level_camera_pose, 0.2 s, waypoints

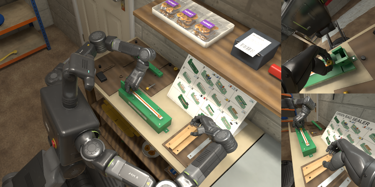R 238 1050 655, -46 86 23, 17 -17 97, 35, tips 15 22 124, 21 72 125, 4 72 125, -12 73 122, -28 74 109. L -49 1111 944, 2 100 1, 70 -2 71, 16, tips 15 -31 124, 24 -62 125, 6 -63 125, -10 -43 56, -22 -41 51. Base. Camera 2000, 0 77 63, 100 0 0
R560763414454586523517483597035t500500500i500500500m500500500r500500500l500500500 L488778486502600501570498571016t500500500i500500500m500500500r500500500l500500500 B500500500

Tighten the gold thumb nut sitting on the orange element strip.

R559762414454586523517483597035 L488778486502600501592497540003t500499500i500499500m500499500r501501500l501501501
